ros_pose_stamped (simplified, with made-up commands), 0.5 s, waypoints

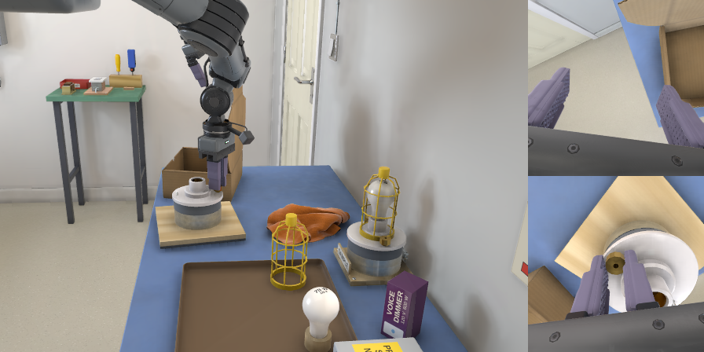R 340 73 116, 0 0 -100, -49 -87 0, 20. L 325 523 309, 43 9 -90, -48 -82 -31, 94. Base. Camera 336 -1039 549, 10 93 -35, 100 -10 3
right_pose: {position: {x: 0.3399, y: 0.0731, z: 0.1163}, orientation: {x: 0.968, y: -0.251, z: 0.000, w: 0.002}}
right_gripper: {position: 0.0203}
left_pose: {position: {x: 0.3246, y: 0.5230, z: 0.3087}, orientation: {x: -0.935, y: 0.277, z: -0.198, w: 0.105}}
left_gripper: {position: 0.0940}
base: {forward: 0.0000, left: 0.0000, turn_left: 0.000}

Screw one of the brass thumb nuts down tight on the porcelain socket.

right_pose: {position: {x: 0.3406, y: 0.0720, z: 0.1163}, orientation: {x: 0.700, y: -0.714, z: 0.003, w: 0.001}}
right_gripper: {position: 0.0107}
left_pose: {position: {x: 0.3250, y: 0.5229, z: 0.3086}, orientation: {x: -0.935, y: 0.277, z: -0.198, w: 0.105}}
base: {forward: -0.0001, left: 0.0001, turn_left: 0.000}
